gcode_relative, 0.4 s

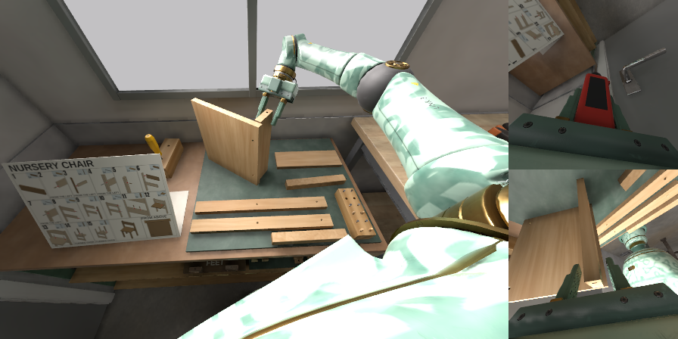R 543 -288 289, -31 57 -76, -87 -50 -2, 46. L 522 677 405, 26 9 -96, -35 94 -1, 42. Base. Head -27 50. Camera 131 -34 612, 57 -29 -77, -45 -89 0

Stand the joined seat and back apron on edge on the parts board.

T1 G91 G1 X11.5 Y-19.2 Z27.0
T2 G91 G1 X0.0 Y0.0 Z0.0 A0.0 B0.0 C0.0 S31.9
